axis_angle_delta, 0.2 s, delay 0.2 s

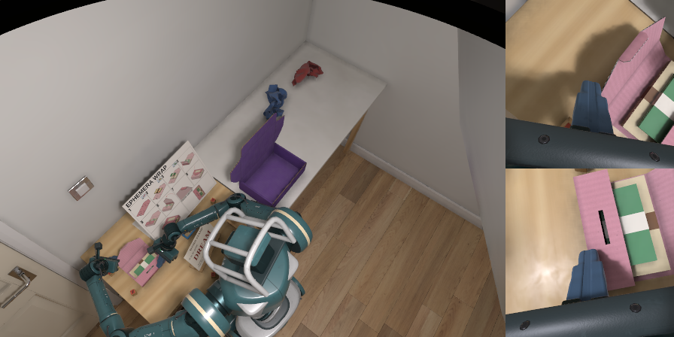R 409 205 847, -5 57 -82, 99 12 3, 0. L 565 329 867, 29 -41 -86, -82 -57 0, 0. Base. Camera -175 247 2461, 34 -37 -86, -71 -70 2

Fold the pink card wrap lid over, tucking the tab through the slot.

right position: 0.2 -0.2 -1.4; rotation: -0.95 0.13 -0.27 1.3
left position: -1.6 -0.3 -1.6; rotation: -0.12 0.96 -0.26 0.4; gripper: 0.1
base: 0.0 0.0 0.0
